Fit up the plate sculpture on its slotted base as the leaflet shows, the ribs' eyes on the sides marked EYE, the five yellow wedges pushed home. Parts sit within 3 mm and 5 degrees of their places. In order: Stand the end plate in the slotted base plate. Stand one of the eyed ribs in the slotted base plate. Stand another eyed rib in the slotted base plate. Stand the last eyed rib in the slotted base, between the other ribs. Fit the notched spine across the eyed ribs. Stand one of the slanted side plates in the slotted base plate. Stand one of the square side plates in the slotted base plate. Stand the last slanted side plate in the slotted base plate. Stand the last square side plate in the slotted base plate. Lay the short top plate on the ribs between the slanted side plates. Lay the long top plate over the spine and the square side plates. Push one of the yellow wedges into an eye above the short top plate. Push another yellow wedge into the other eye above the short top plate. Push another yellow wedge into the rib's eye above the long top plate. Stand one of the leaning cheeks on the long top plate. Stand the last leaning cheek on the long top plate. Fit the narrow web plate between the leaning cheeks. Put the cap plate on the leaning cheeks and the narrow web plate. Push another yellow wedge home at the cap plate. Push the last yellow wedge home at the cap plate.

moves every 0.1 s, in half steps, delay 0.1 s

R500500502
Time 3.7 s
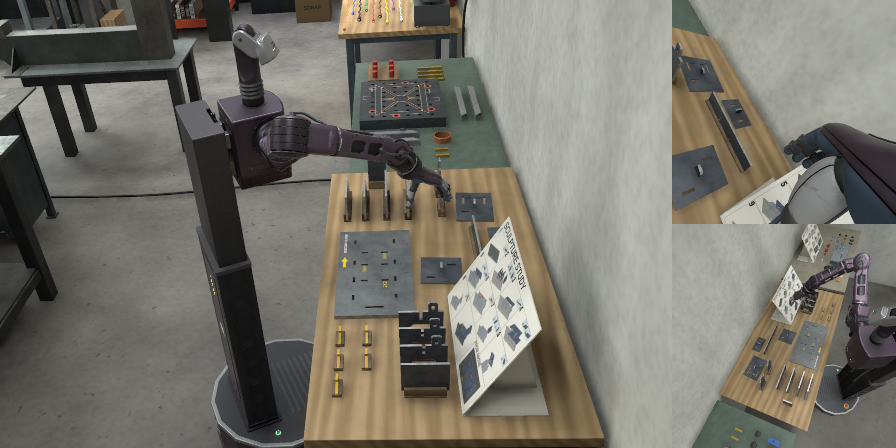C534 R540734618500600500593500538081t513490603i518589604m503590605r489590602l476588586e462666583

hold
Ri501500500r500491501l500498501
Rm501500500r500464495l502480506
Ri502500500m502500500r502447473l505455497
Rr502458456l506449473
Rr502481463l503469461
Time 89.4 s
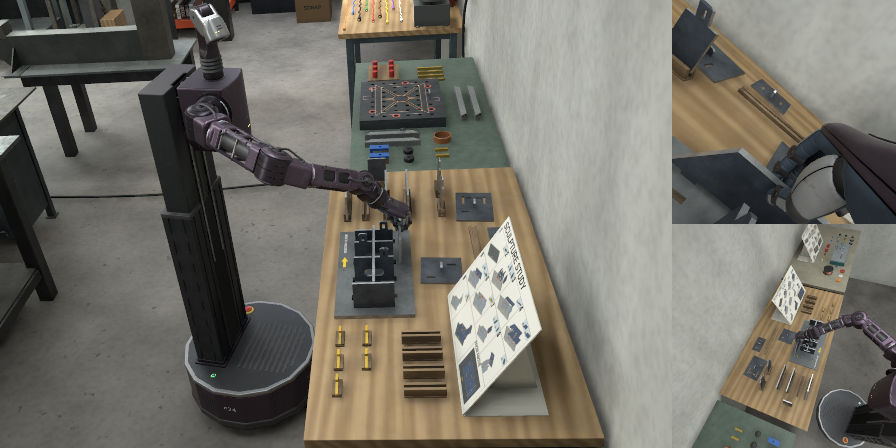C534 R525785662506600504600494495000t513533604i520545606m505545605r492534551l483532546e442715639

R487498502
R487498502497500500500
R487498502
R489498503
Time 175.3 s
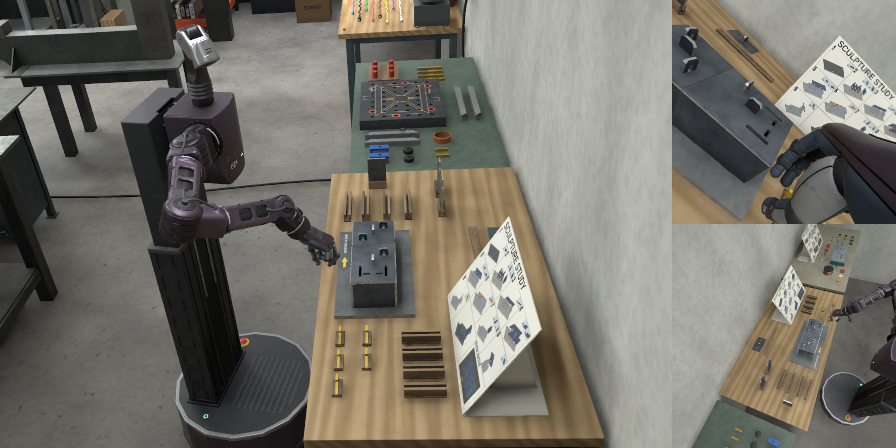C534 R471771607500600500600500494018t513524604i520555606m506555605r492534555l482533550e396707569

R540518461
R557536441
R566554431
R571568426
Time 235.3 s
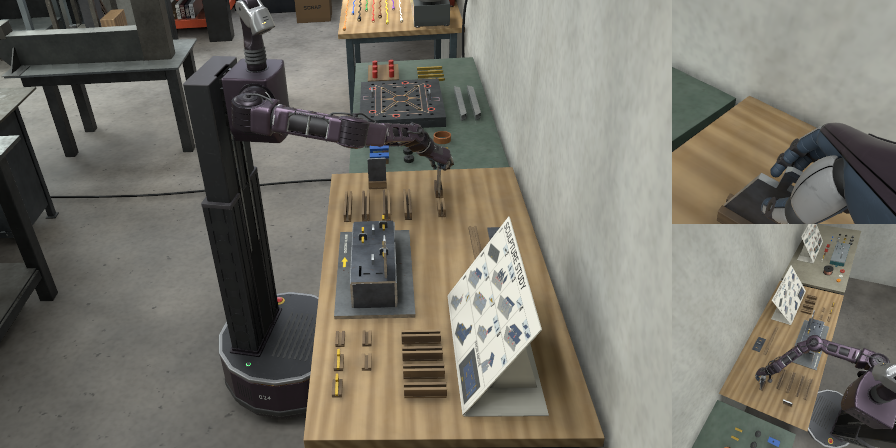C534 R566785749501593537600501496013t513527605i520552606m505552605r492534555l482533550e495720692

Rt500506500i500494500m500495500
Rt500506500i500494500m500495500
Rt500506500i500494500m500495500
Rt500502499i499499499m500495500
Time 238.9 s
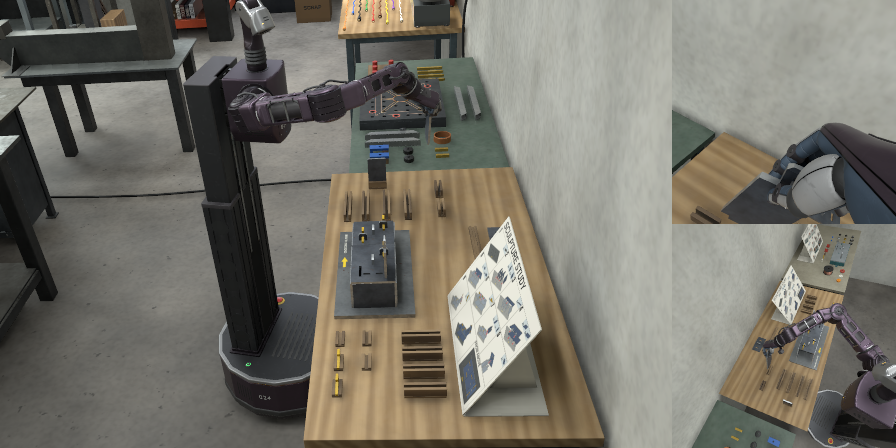C534 R549723716503593537600498495000t512534604i521546605m506547605r492534551l483532546e474684655

R436498381500500500500e407516415
R436500381e405522423
R435500383500500500500e399524432
R436500381501500499500
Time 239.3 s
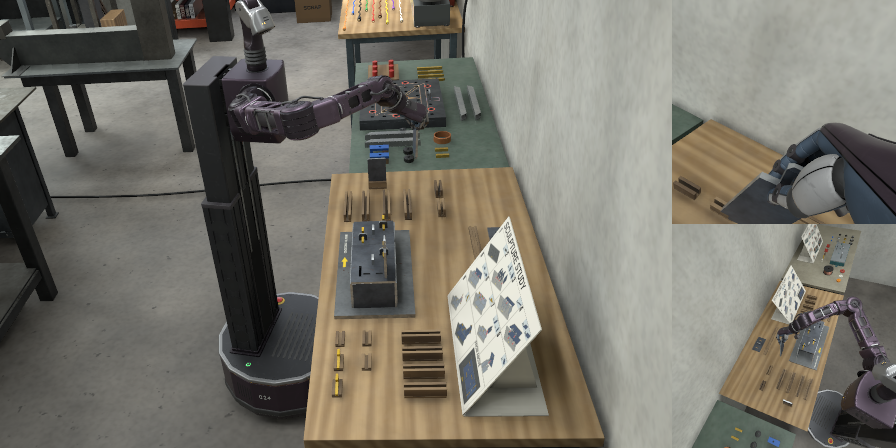C534 R536723692504593537600498495000t512534604i521546605m506547605r492534551l483532546e455687640

R436500381
R436500384
R436500384499500499500
R436498384
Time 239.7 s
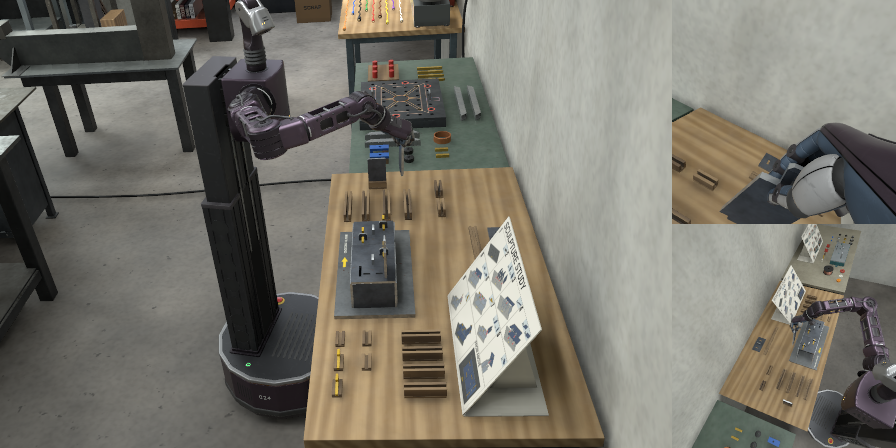C534 R525723671505592538600497495000t512534604i521546605m506547605r492534551l483532546e435694631

R438498383
R438496383500502500500
R438496383
R438498386500500497500
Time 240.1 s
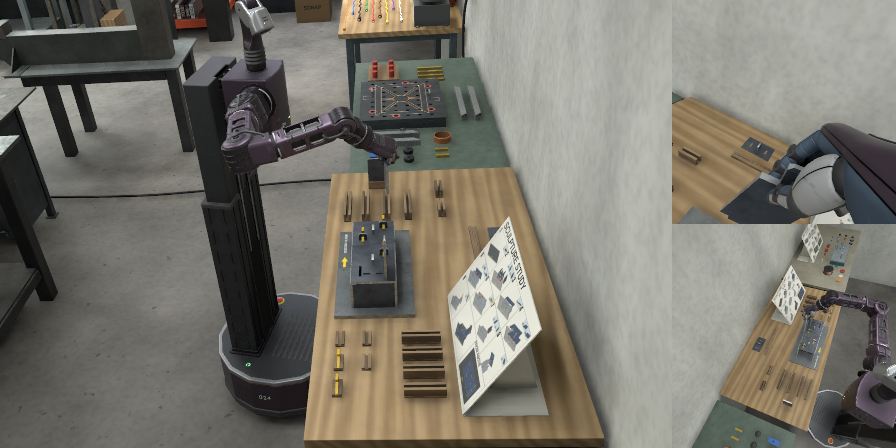C534 R511723644506592538600496494000t512534604i521546605m506547605r492534551l483532546e421700629

R438502386
R438508388
R442530395
R450558408500500500500
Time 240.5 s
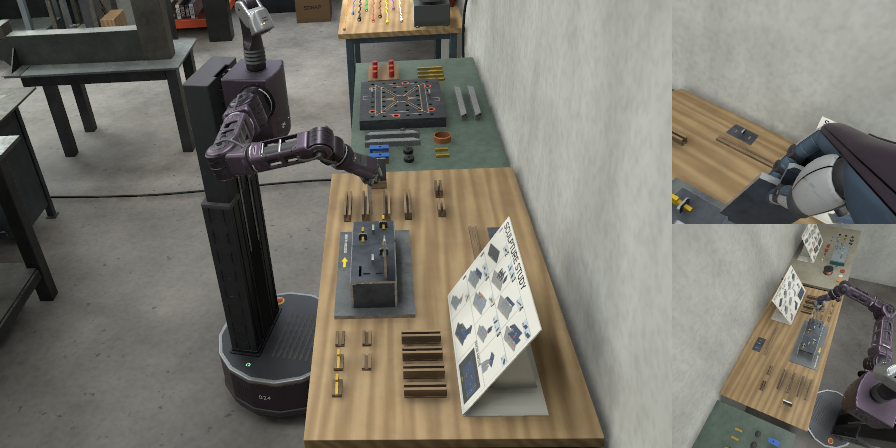C534 R499726621508592538600494494000t511534604i521546605m506547605r492534551l483532546e413703629

R466588437
R482608466
R494606489
R497592500
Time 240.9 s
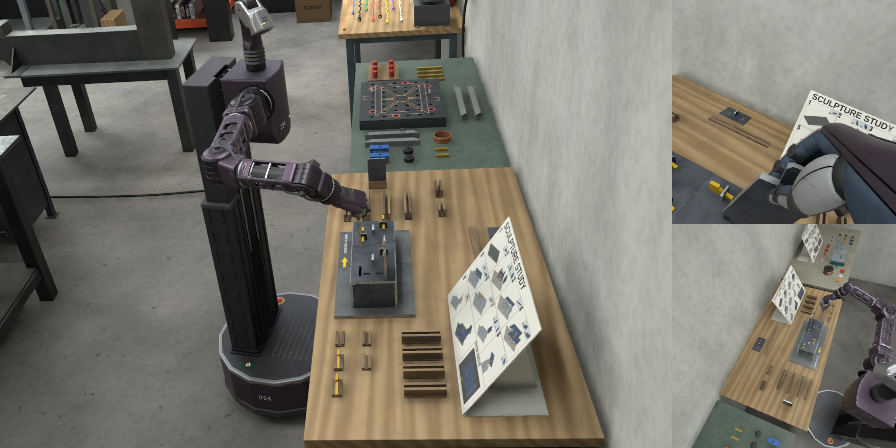C534 R494744612507592539600494494000t511534604i521546605m506547605r492534551l483532546e412706629

R500570503
R500550503
R500526503
hold
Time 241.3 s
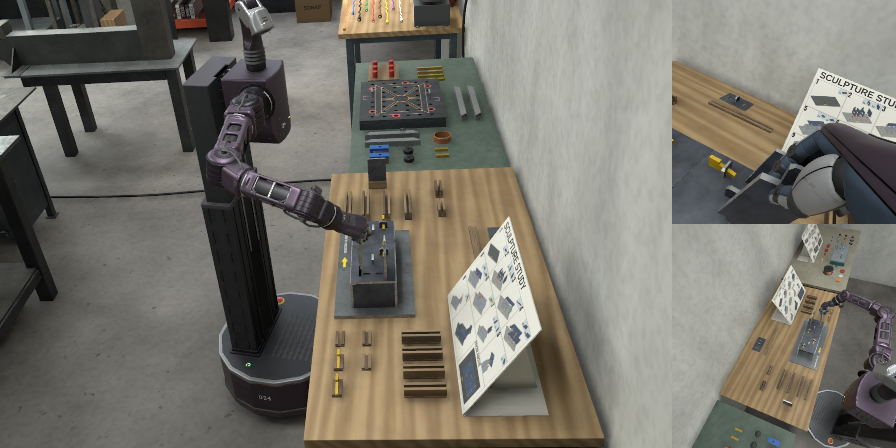C534 R494757611507592538600494494000t511534604i521546605m506547605r492534551l483532546e413707629

hold
hold
hold
hold
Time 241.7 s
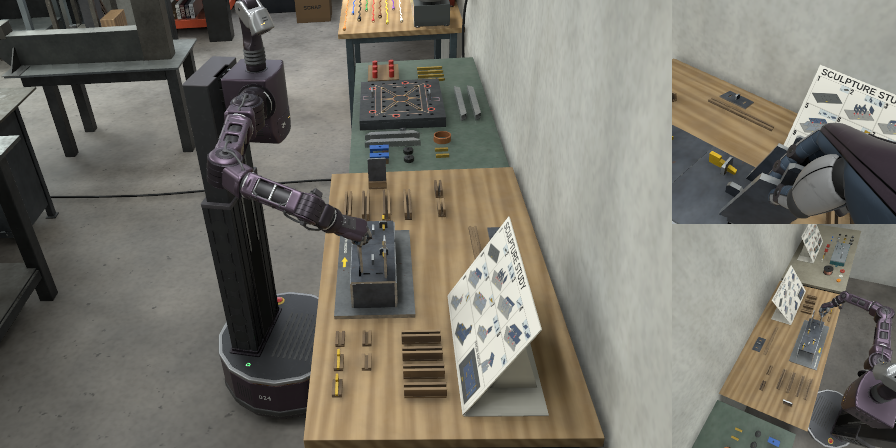C534 R494758612507592538600494494000t511534604i521545605m506547605r492534551l483532546e413707629

R499494504
hold
hold
hold
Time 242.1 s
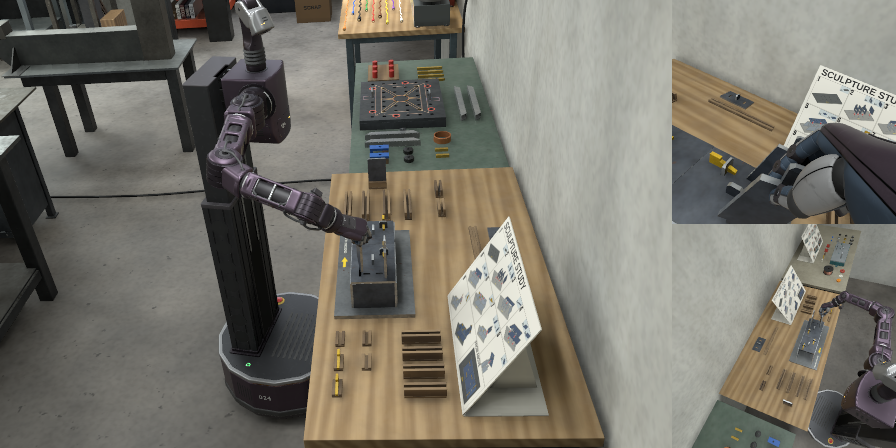C534 R494758612507592538600494494000t510535604i521545605m506548606r492534551l483532546e413707629

R499498504497508500500
R499498504497516500500
R496498504496522502500
R494498503497522503500
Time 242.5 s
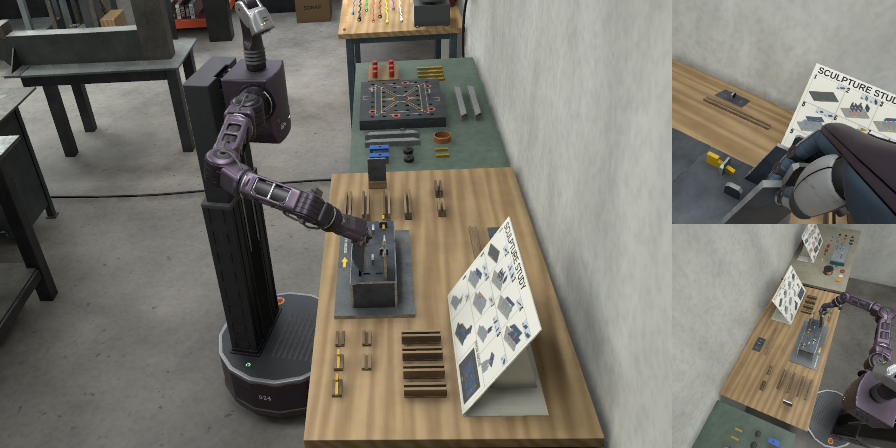C534 R494758612510593536599495486000t500541600i519537602m507550607r492534551l483532546e410707629

R497500503497520503500t520533476i496489493l499500500
R497502503499516501500t523521486i500499499m496478486
Rt524516491i501503502
Rt524514493i501503502m496480488
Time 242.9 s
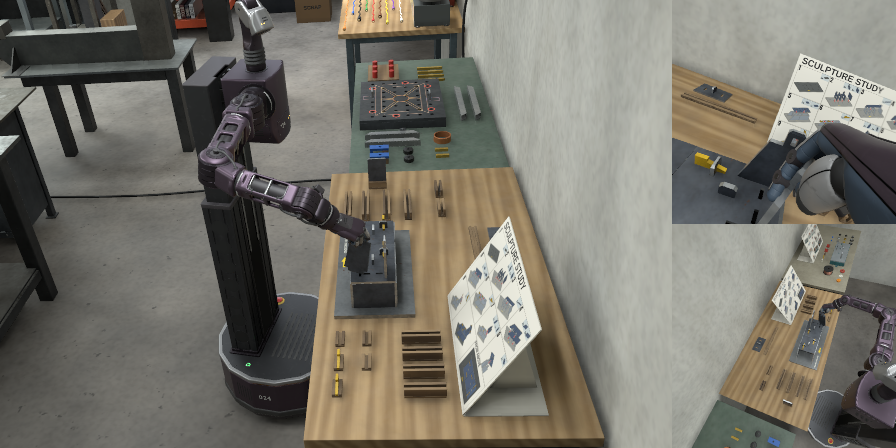C534 R494759612513593534597496475000t497550595i517533599m508549606r492534551l482532546e407707630

Rt524512495i501503502
Rt524512495i501503502m496481489
hold
E496491
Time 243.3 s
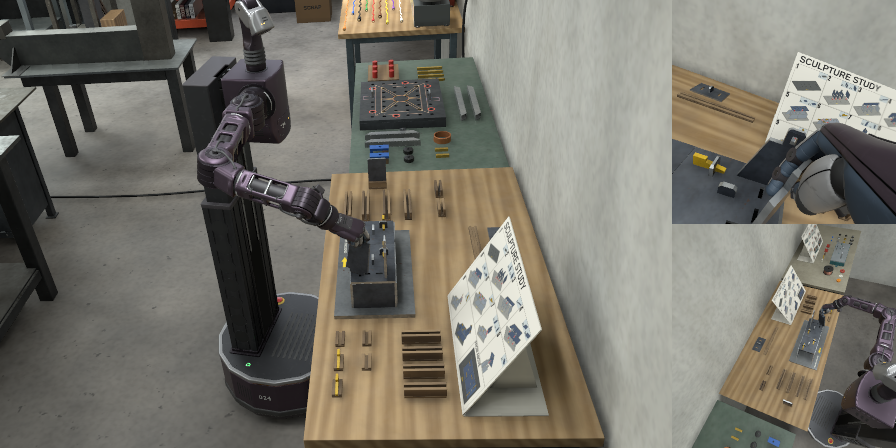C534 R494759612513593534597496475000t498548597i518536602m508549607r492534551l482532546e407707630

E484467
E469436
E456411
E453403
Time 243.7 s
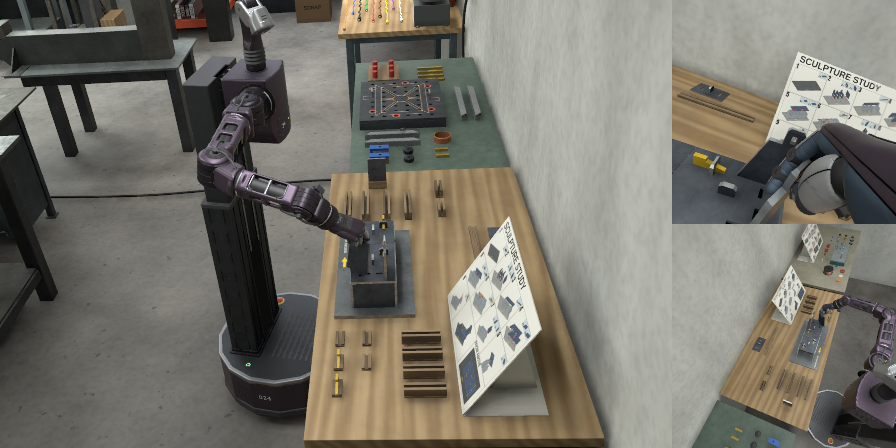C534 R494759612513593534597496475000t498548597i519537602m508550607r492534551l482532546e407707630

E460417
E475448
hold
hold
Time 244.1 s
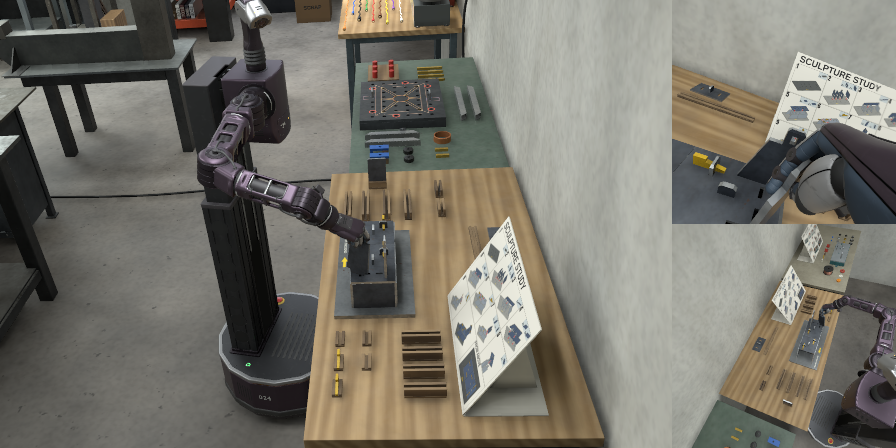C534 R494759612513593534597496475000t498548597i519537602m508550607r492534551l482532546e407707630

hold
hold
hold
hold
R500496504499512502500
